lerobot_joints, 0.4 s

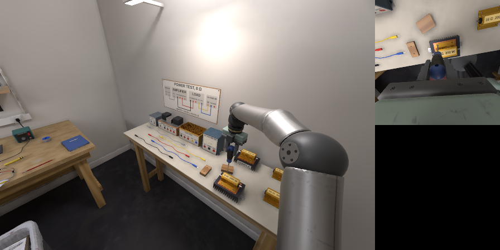R joints 15 32 27 75 -14 77 -130, 615 23 226, -2 1 -100, -62 -79 0, 31. Torso joints 494. Base. Camera 23 163 684, 87 12 -47, 14 -99 0
{"j1.pos": 15.1, "j2.pos": 32.0, "j3.pos": 27.2, "j4.pos": 75.1, "j5.pos": -13.9, "j6.pos": 77.0, "j7.pos": -130.2, "grip.pos": 28, "t1.pos": 494.2, "forward.pos": 0.0, "left.pos": 0.0, "turn_left.pos": 0.0}

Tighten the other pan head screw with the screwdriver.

{"j1.pos": 19.7, "j2.pos": 34.1, "j3.pos": 35.7, "j4.pos": 75.2, "j5.pos": -19.5, "j6.pos": 78.0, "j7.pos": -168.9, "grip.pos": 20, "t1.pos": 494.2, "forward.pos": -0.2, "left.pos": 0.1, "turn_left.pos": 0.0}
